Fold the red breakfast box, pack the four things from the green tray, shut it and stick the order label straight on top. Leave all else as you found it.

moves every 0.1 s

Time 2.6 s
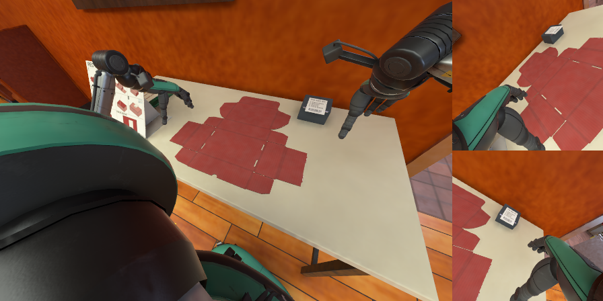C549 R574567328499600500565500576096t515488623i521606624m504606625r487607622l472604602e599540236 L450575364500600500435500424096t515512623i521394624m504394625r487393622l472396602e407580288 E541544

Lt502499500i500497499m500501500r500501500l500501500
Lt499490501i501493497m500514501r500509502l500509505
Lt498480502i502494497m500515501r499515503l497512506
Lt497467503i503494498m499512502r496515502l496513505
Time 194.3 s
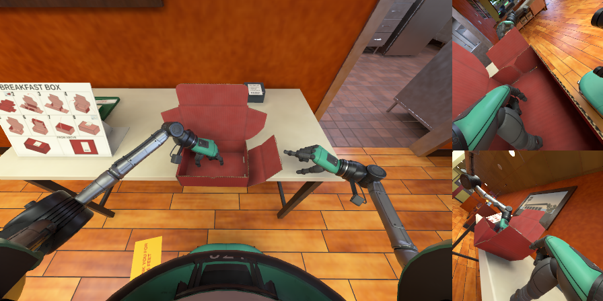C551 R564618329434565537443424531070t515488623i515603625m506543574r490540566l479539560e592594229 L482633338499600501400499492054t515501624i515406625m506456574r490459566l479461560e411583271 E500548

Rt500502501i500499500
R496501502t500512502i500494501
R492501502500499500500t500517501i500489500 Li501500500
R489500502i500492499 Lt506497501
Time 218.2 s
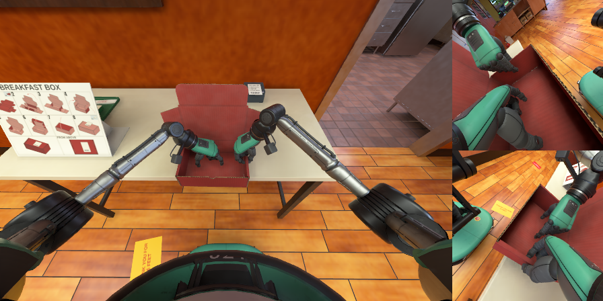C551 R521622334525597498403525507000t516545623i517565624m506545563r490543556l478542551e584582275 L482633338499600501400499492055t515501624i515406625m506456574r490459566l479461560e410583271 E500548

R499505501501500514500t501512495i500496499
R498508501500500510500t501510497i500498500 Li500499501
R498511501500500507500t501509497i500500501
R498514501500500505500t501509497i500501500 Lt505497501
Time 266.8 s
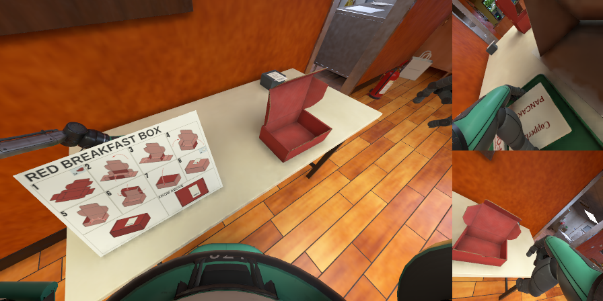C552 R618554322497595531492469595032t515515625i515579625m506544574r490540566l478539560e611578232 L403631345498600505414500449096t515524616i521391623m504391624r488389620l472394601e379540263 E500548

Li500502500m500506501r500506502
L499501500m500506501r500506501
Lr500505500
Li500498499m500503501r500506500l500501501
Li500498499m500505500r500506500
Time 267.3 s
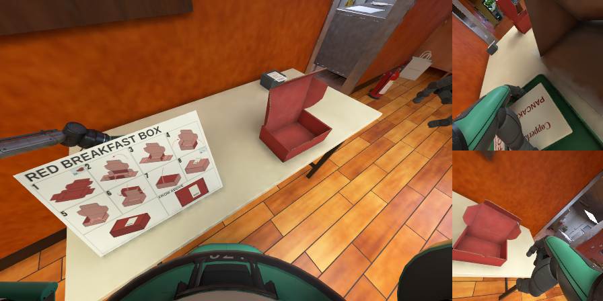C552 R618554322497595531492469595032t515515625i515579625m506544574r490540566l478539560e611578232 L403631345498600505414501449096t515525616i521392623m504394625r488397621l472397603e379540263 E500548

Lm500506501r500506500
Lt500501499i500498499r500501500l500502501
Lt500502499m500507501l500503502
Lt500502499
Li500499499l501500500
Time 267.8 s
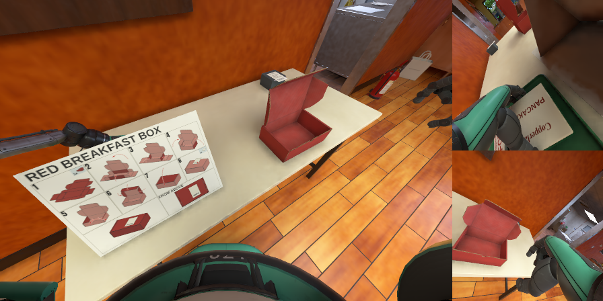C552 R618554322497595531492469595032t515515625i515579625m506544574r490540566l478539560e611578232 L403631345498600505414501449096t515527614i521390621m504399625r487399621l472400605e379540263 E500548

Lm500506500l501503502
Lt500501499i500498499l500504502
Lt500502499i500497499m500501501l500503502
Lt500495503i500501501m500502501r500499500l500497498
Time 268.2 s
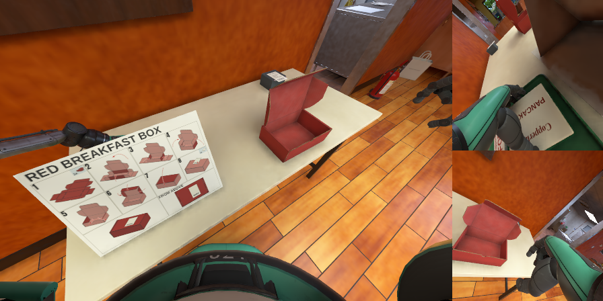C552 R618554322497595531492469595032t515515625i515579625m506544574r490540566l478539560e611578232 L403631345498600505414501449096t515530613i521387620m504400625r488400621l472404607e379540263 E500548

Lt500488506i500506502m500505501
Lt500482508i500510503m500507500
Lt500487506i500507502l499496498
Lt500490505m500509501r500502501
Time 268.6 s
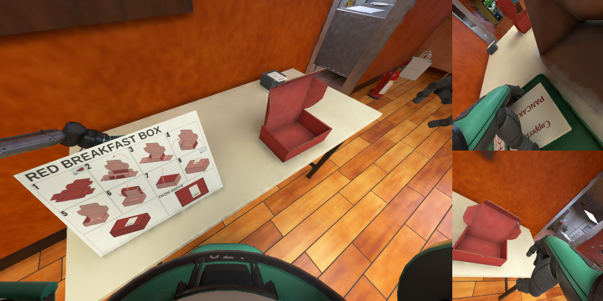C552 R618554322497595531492469595032t515515625i515579625m506544574r490540566l478539560e611578232 L403631345497600505414500449096t515522617i521396623m504399625r487398621l473403606e379540263 E500548

Lt500488505i500506503m500515501r500506501l499498499
Lt500487504m500515500l499500500
Lt500486505i500506502
Lr500504501
Lt498488504i500506501m501514500r500505501
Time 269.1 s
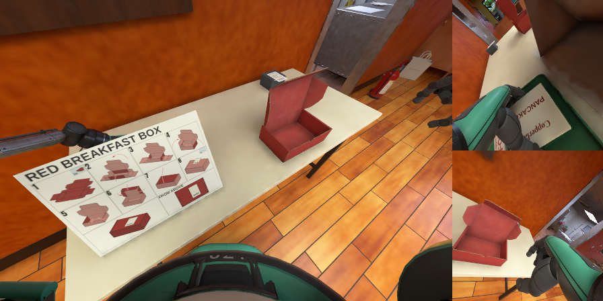C552 R618554322497595531492469595032t515515625i515579625m506544574r490540566l478539560e611578232 L403631345497600505414500449096t516521618i521399625m504401625r487401622l472404607e378540263 E500548

hold
hold
hold
Lt498489504i500503501
hold
hold
Lt497490503i500504501r501504501
hold
hold
hold
Lt496492502i500505501
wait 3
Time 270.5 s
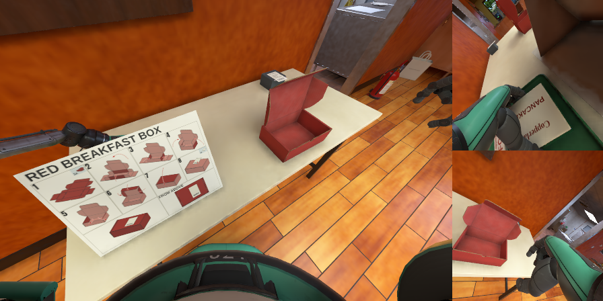C552 R618554322497595531492469595032t515515625i515579625m506544574r490540566l478539560e611578232 L403631345498600505414501449096t515519618i521399625m504401625r488400622l472404607e378540263 E500548

L499493500
L499482500
L498465504
L497457506
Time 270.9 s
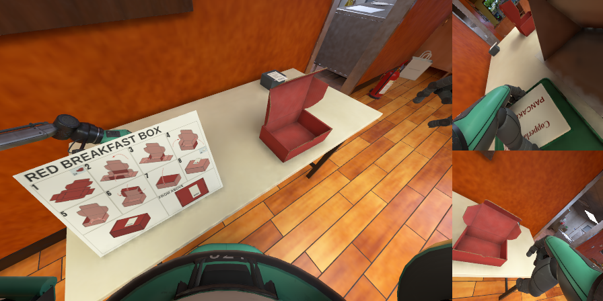C552 R618554322497595531492469595032t515515625i515579625m506544574r490540566l478539560e611578231 L402622346497600505414500449096t515519618i521399625m504401625r488400622l472404607e377537260 E500548

L497468505
L499487502t499493502m501515500
hold
hold
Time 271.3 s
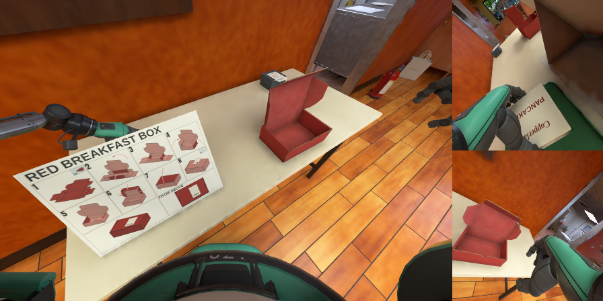C552 R618554322497595531492469595032t515515625i515579625m506544574r490540566l478539560e611578231 L402616347497600505414500449096t515519618i521399625m504401625r488401622l472404606e377535259 E500548

L500476500e497491494
L500452500e495485489
L500439501
L499440500
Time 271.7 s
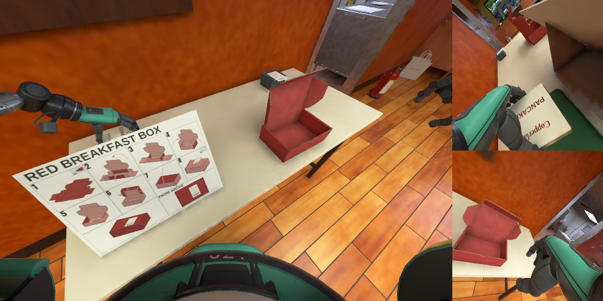C552 R618553322497595531492469595032t515515625i515579625m506544574r490540566l478539560e611578232 L402598347498600505414501449096t516519618i521400625m504402626r488401622l472404606e375531255 E500548

L499441501
L499441501
L499441501499500501500
L499441501
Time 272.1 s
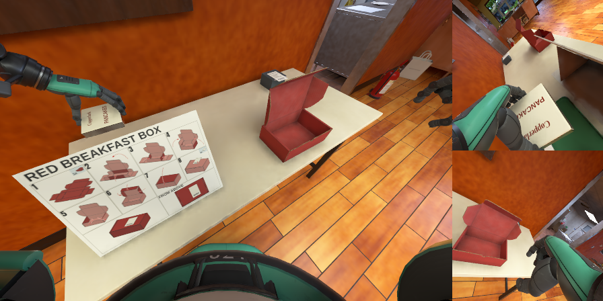C552 R618553322497595531492469595032t515515625i515579625m506544574r490540566l478539560e612578231 L401574347497600505414500449096t516519618i521400625m504402626r488401622l472404606e374527252 E500548

L500440501
L503444502e505485507
L521462507500500500500e505486510
L541481513501499501500e507489516
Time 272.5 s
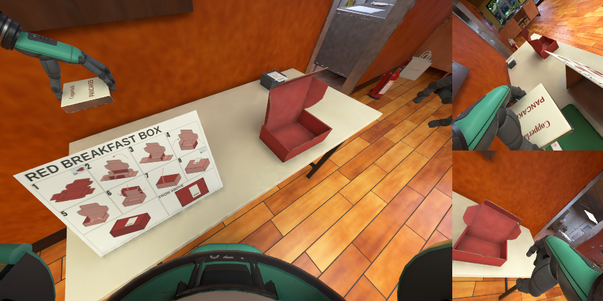C552 R618554322497595531492469595032t515515625i515579625m506544574r490540566l478539560e611578232 L407555349497600505414500448096t516519618i521400625m504402626r488401622l472404606e376523256 E500548

L554493516501498501500e509491520
L557495516501498501500e511490522
L556496514501498501500e512489521
L556496512501498501500
